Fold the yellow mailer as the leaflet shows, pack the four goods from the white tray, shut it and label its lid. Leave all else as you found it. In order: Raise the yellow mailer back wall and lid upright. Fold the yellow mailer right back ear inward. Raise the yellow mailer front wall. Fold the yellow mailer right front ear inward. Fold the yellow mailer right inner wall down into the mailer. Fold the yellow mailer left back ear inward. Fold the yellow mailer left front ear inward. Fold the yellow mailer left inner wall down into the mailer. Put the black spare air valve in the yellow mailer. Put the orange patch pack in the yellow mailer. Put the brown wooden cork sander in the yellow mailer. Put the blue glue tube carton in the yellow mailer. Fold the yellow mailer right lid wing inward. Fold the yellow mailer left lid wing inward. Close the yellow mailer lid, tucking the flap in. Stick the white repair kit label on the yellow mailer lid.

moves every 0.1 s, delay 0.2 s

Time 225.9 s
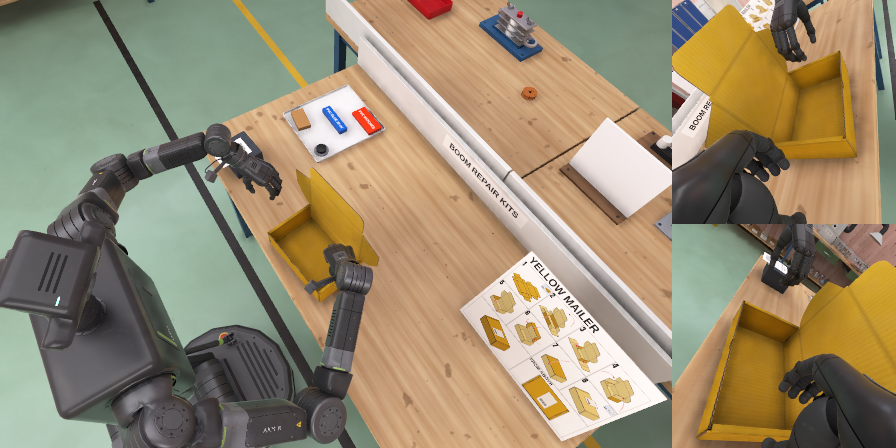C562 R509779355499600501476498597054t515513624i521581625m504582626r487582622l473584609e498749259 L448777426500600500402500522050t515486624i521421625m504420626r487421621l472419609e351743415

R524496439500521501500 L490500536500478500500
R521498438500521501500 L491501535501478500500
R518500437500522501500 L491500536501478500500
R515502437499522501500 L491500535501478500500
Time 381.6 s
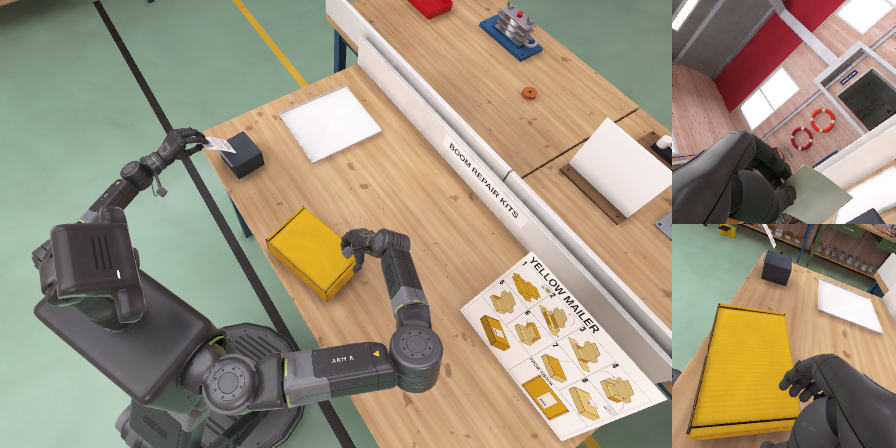C562 R517777369480596479466514593060t515509624i521584626m504584625r487585622l473587609e542700286 L401767462569546555464589471000t515457623i521446624m504447624r487449621l473447609e323765362

L500498499e513510494
L510499489e511511489
L527500473500498500500e508511481
L541501460500497500500e506511476
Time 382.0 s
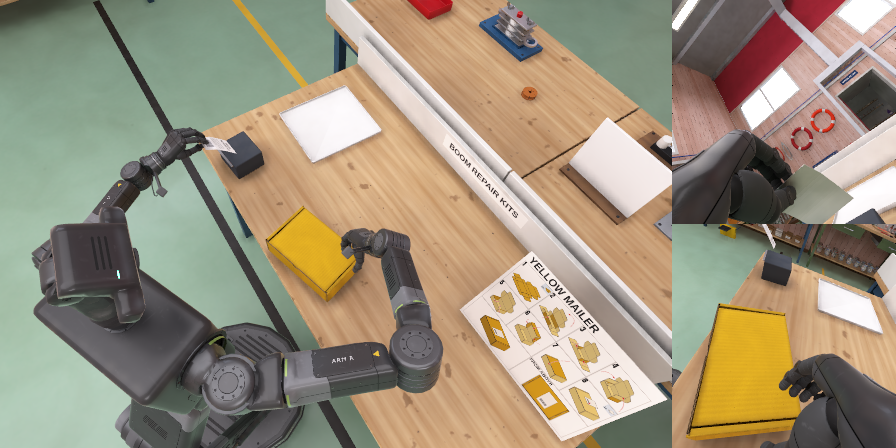C562 R517777369480596479466514593060t515509624i521584626m504584625r487585622l473587609e542700286 L401767462569547555464588471000t515457623i521446624m504447624r487449621l473447609e328769359

L545501455500497500500e507510476
L545501455500498500500e508509479
L543501456500498500500e510508482
L544501456500497500500t500493498i499506498m501504498
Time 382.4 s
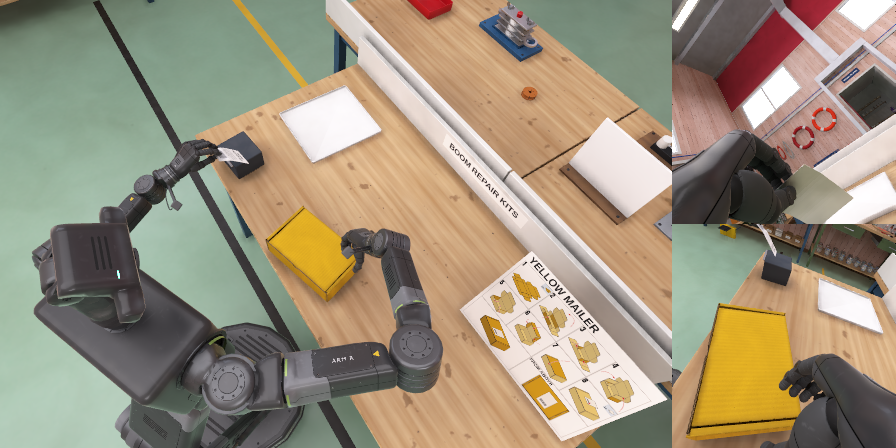C562 R517777369480596478466514593060t515509624i521584626m504584625r487585622l473587609e542700286 L417768447567547558465588469000t515457623i521446624m504447624r487449621l473447609e331773350

L544501456500497500500
L545501456500498500500
L544501457500498500500e524511483
L544501456500498500500e530512479
